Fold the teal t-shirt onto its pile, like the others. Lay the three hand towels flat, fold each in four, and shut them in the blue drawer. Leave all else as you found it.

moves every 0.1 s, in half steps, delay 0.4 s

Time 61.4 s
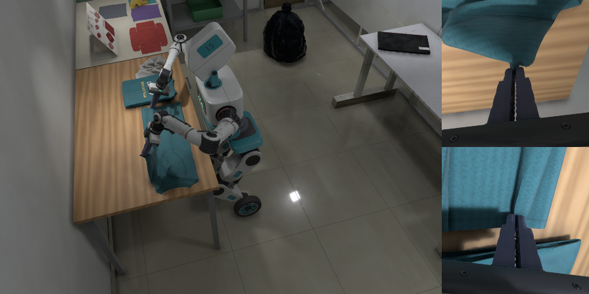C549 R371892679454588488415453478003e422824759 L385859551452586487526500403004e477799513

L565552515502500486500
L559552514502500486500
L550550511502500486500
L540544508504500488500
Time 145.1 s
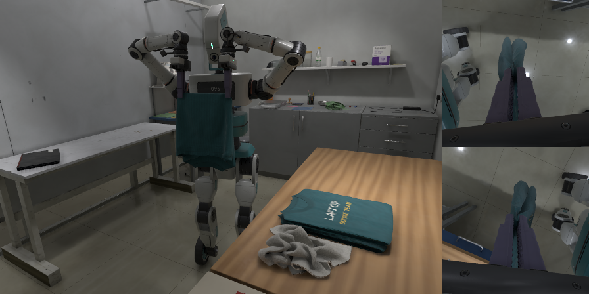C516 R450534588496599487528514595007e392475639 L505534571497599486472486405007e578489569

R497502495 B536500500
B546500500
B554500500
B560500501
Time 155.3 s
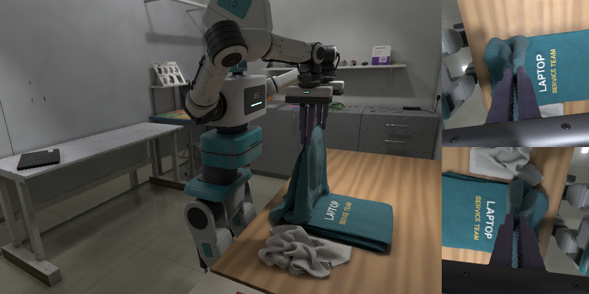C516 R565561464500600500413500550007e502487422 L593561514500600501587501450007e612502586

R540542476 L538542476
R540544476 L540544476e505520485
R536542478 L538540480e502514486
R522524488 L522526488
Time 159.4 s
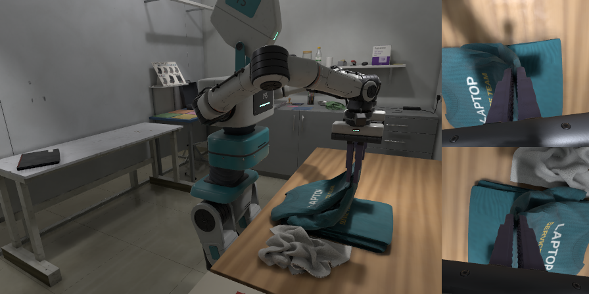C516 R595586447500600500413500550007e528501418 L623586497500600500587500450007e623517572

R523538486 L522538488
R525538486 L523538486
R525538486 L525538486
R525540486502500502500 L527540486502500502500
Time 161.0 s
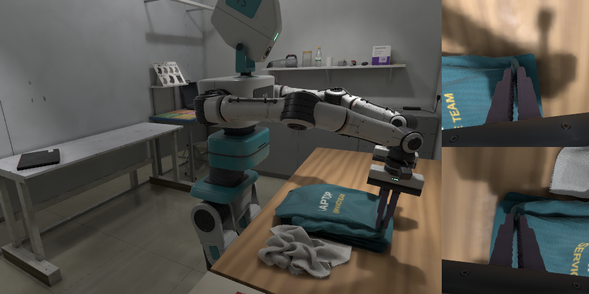C516 R614618436490599506414489550007e549529430 L643618485490599506586512450007e616538547

hold
hold
hold
hold
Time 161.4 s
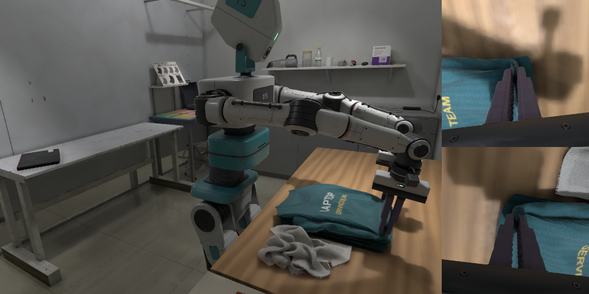C516 R616621435488599507414486550007e552533433 L645621484488599507585513450007e613540542

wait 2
R502502498 L502502498500500498500
R511504494497500495500 L509506493497500493500
R518508491495500491500 L518510489495500491500
R518508489494500489500 L520508491494500489500
R514508490494500489504 L513508492494500489505
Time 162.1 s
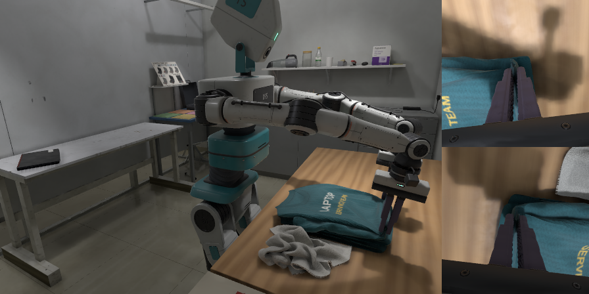C516 R616621435488599507414487550007e552533433 L645621484488599507586514450007e613540542

R509504493495500493495 L511506494495500491500
R505504497498500498507 L507504495499500496508
R504504499498500498500
R502502498498500498514 L500502498498500500507
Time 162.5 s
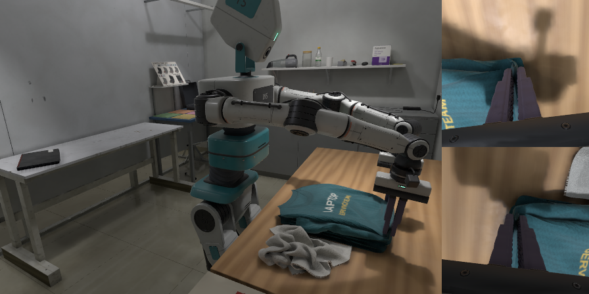C516 R619622433494600504414493550008e551533433 L647622483494600504586507450007e613541543

L500500500
R502502498498500498521 L502500500498500498506
R502500500 L502496498
R502494498498500498507 L500492498500500498506
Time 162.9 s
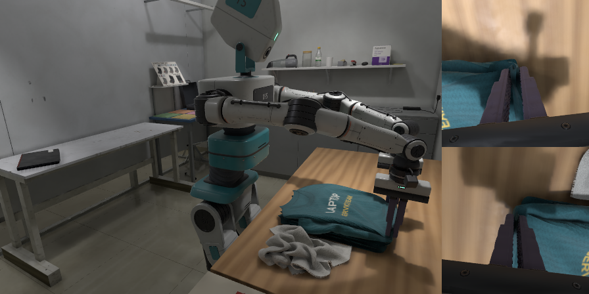C516 R620623433497600502414496550007e551532432 L649623482498600502586503450015e614540544

R502488498 L500488498498500498500
R502484500500500498505 L500486498498500498505
R500478502 L500478502
R495470503500500500505 L495470503500500500506
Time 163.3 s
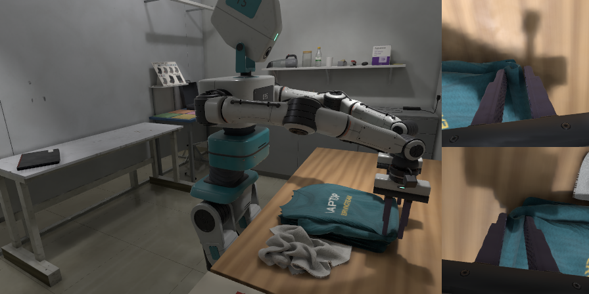C516 R620623432498600501414498550027e550531431 L649623482499600501586501450028e615540546

R489460506 L491460507
R487454508500500500506 L487454508500500500505e511464518
R482450509 L482450509
R480450509500500500508 L480452511500500502508
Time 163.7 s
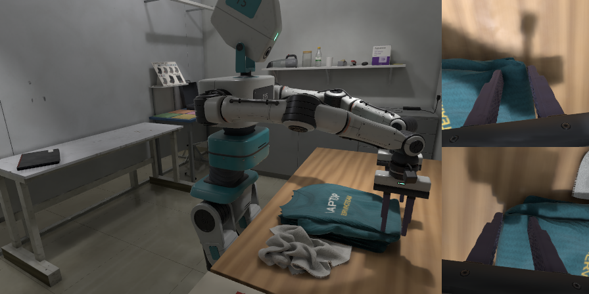C516 R621619432500600500414499550039e549529430 L649619482500600500587500450039e616538548

R478452512 L479452515
R475450514500500500508 L479450517502500500509
R469450515 L472450520
R463450516502500500508 L465450525500500502508
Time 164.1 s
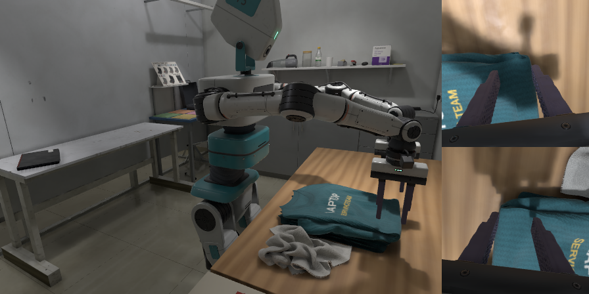C516 R618609434500600500414500550050e546521427 L647609483501600500587499450050e619531552

R457450517 L462450530500500502500
R450448518500500502509 L460448534500500500508e505462541
R444448519e456458486 L455448537
R439446522500500502508e451456488 L452448543502500502509
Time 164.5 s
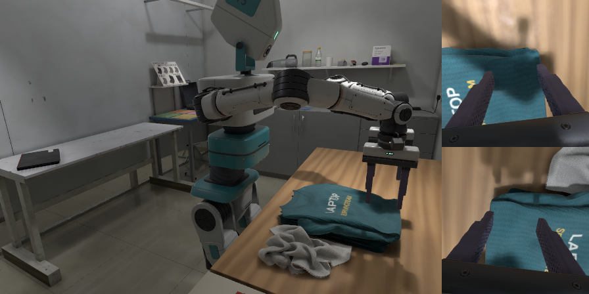C516 R611597437500600500414500550074e538510422 L640597487501600500587499450075e622523561

R437446524e448460485 L448446544
R433446525502500502508e446466485 L445444548502500502508
R427444526e441466486 L441442551
R429446525 L443448549
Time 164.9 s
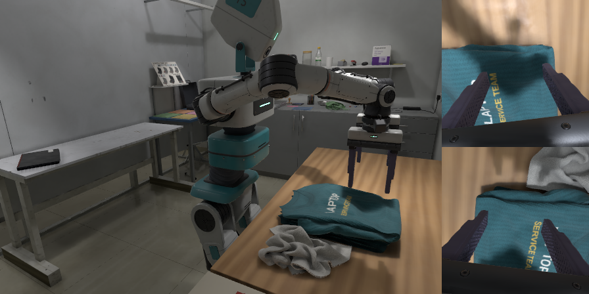C516 R602587440500600500414500550083e531504419 L633587494501600500587499450083e622517569

R455468515 L464468531
R485490506 L488490510
hold
hold
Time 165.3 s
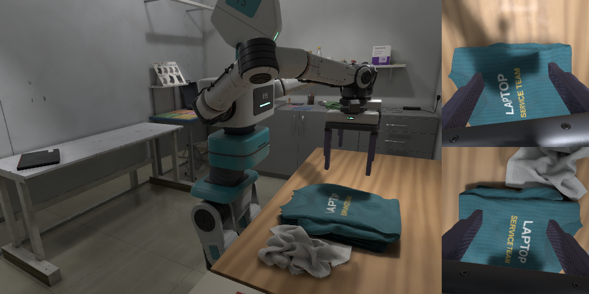C516 R585573446500600500414500550099e515494415 L619573506501600500587499450100e622509582

R485532495505500497490 L490532521495500503497
R467562488509500493480 L483564542489500506493
R464572488513500492500 L480576547487500508500
R467568488513500492470 L481572543489500506490
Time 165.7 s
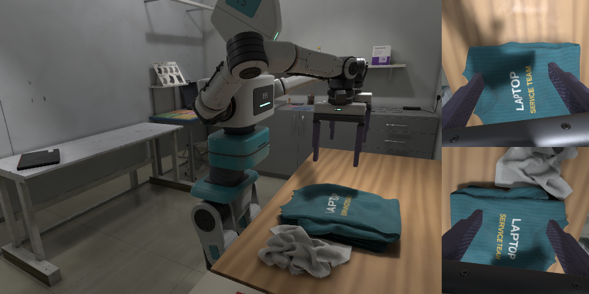C516 R581571448500600500414500550099e514493415 L616571508500600500587500450100e622509583

R467568488511500494500 L481570539489500506500
R471564491511498494490 L484568536488502508497e489538565
R475562492511498494500 L486566532488502508500e486534559
R479558492511500494491 L489564527489500506497e485534552
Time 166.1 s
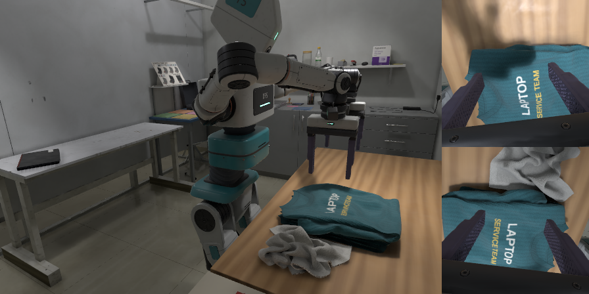C516 R576581446504600506414500550081e507500409 L613582515497600494587500450097e623516594

R483556493511500494500 L490562521489500506500e485534544
R487554494511500494500 L493560517488500508500e486532538
R487552496507500495500e477538490 L496558513
R491550494 L498558512
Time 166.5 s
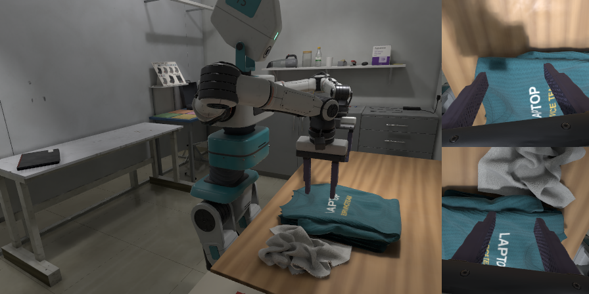C516 R569595444509598515413500550059e497510404 L609597523491598485586500449087e620525608

R491552494 L498560510
R493546495 L499556508
R494542497e504522499 L499550506
R496538497e504528499 L499544504
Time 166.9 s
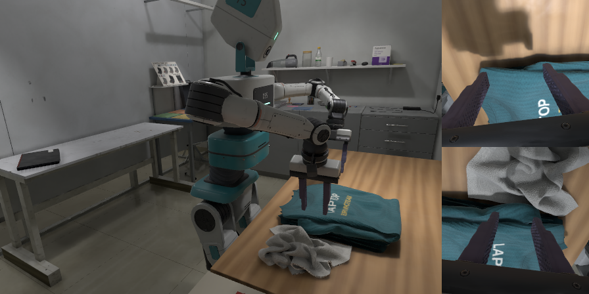C516 R566607443513597523413500550050e491518401 L608610527487597478586500449084e617531616

R500536500e508526499 L498536500
R502532502 L499530496
R503526507 L495524493
R505520507 L495516491
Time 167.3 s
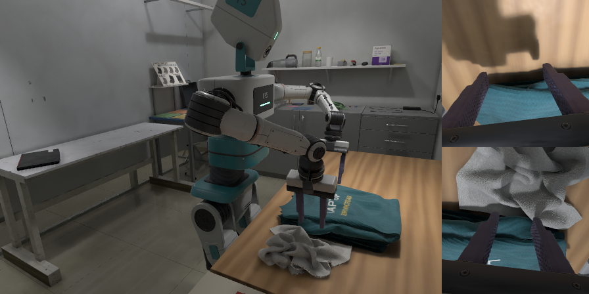C516 R564619442513597522413500550050e491525400 L607624529487597478586500449084e617538616

R507510509 L492506488
R508502513 L490496484
R509498518 L491488482
R511498520 L489486482e507492481
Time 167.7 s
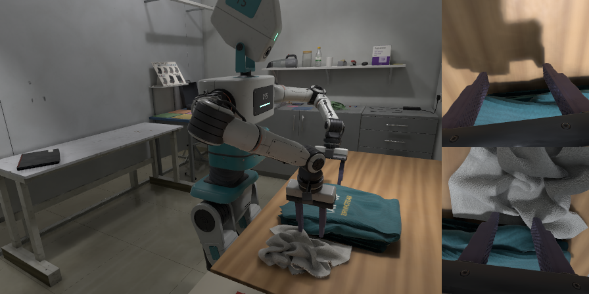C516 R564625442513597522413500550050e493528400 L607630528487597478586500449084e618540614

R513500520 L487488480e509488481
R513500520 L489490480e507498483
R511500520 L491490482e505502483
R511498520 L491492482e507496485
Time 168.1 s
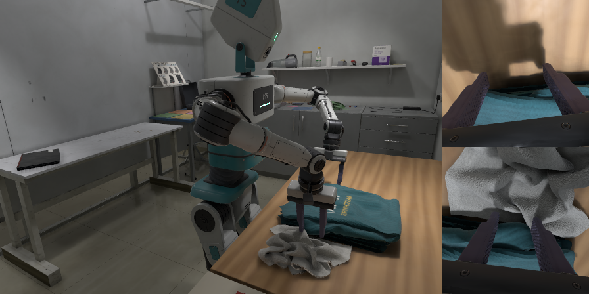C516 R566626445513597522413500550050e496528401 L605629525487597478586500449084e619540611

R511498518 L491496482
R510498516 L490496484
R510498514 L492496487
R506502511 L495498491
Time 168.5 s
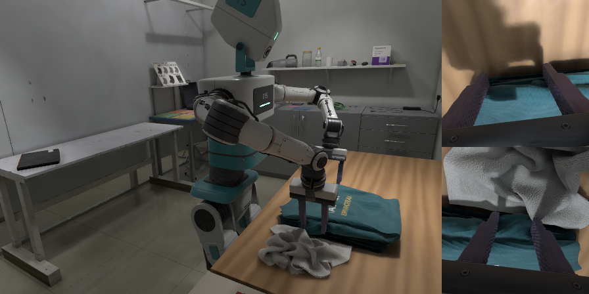C516 R569626449513597522413500550050e501527401 L602627521487597478586500449084e621539607

R503502507 L498500498
R500500500 L502500502
R494500489 L508498513
R486498477 L516496527
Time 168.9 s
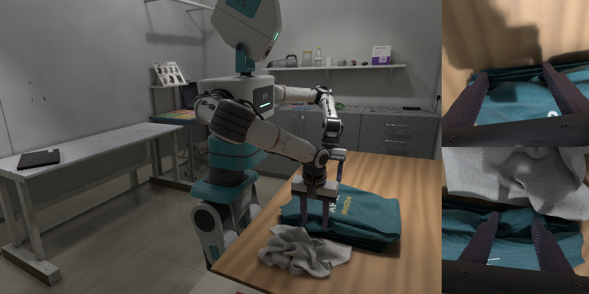C516 R571626453513597522413500550050e505528402 L601626518487597478586500449084e622539603

R481494468 L519494532
R481488466500500502508 L517490531500500500503
R484484473495500503500e482484499 L513486520505500497500
R489478480491500505516 L507482507509500495505
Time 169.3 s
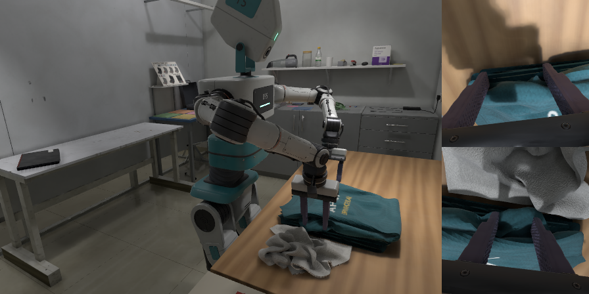C516 R571626453513597522413500550050e504528402 L601626519487597478586500449084e621539604

R492470485491500507500 L504474499509500495500
R494460487491500507524 L507464497509500493504
R494452487489500506500 L509456497511500494500
R496444487489500506509 L509450495511500494500e511466471
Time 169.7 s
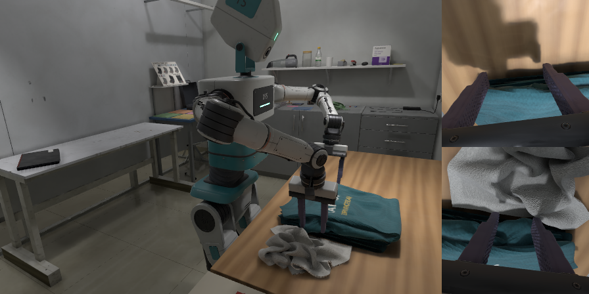C516 R567623446512597521413500550050e498526401 L605624525488597479586500449084e619537611

R496434489491500507500e505476505 L512442492509500493500e509462473
R497426491491500507508e499468506 L512434490509500495505e509462471
R495420491491500507500e499460508 L510428489511500496500e505462468
R497410491491500507508e500456510 L512420488511500494500e504456466
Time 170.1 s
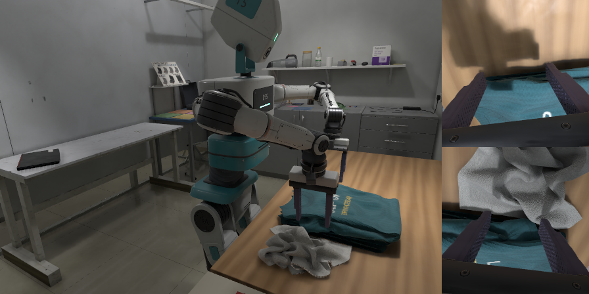C516 R565615443508599514413500550074e497522401 L606616524492599486586500449092e621534607

R499404494491500507500e504456513 L513416486511500494500e502454464
R501408494491500505500 L511416484509500495500e500458465
R500442498493500503500 L506448489e498472475
R500480500 L503484496502500498503
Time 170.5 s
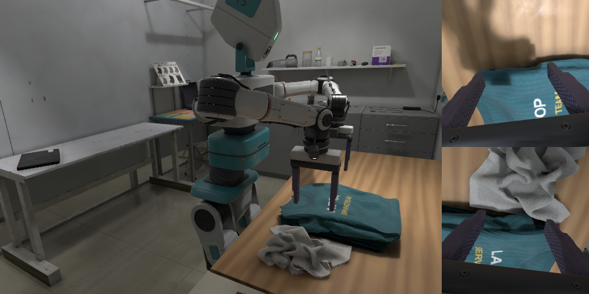C516 R565599441504600506413500550091e497514403 L608602522496600494586500449097e623525600

hold
hold
hold
R500502500
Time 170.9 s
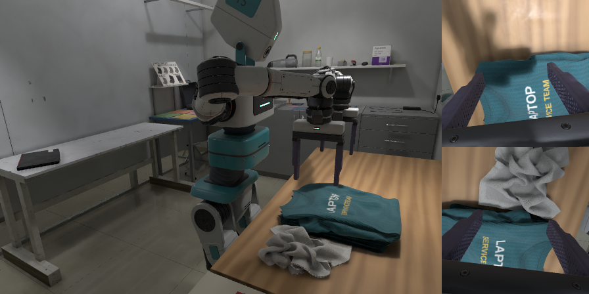C516 R564581440501600500413500550099e498506405 L610586519500600500586500450097e623516594

hold
hold
hold
R496528499511500496487 L503524509491500507503
